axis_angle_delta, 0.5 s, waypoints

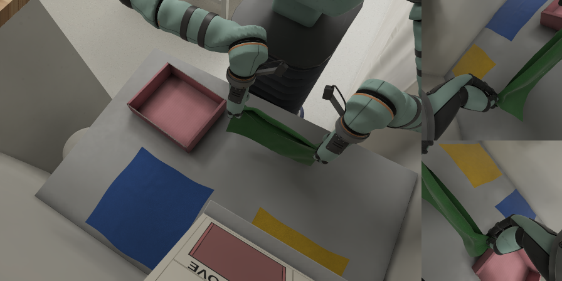R 360 38 967, -37 -5 -93, 92 12 -38, 0, tips 13 43 100, 19 50 105, 3 48 105. L 346 267 967, -37 -2 -93, -93 -5 37, 0, tips 18 -45 100, 17 -54 106, 4 -38 100. Base. Camera 674 181 1598, -28 -23 -93, -57 82 -3

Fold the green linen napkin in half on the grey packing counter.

right position: -0.7 0.0 -0.5; rotation: 0.36 0.93 0.02 0.5; thumb: 0.4 2.1 -1.3; index: -0.2 -2.3 -1.1; middle: 0.2 -1.1 -0.5
left position: -0.8 0.0 -0.6; rotation: 0.35 0.94 0.00 0.5; thumb: 0.0 -2.3 -1.6; index: -0.1 2.8 -1.3; middle: 0.0 0.1 0.0
base: 0.0 0.0 0.0
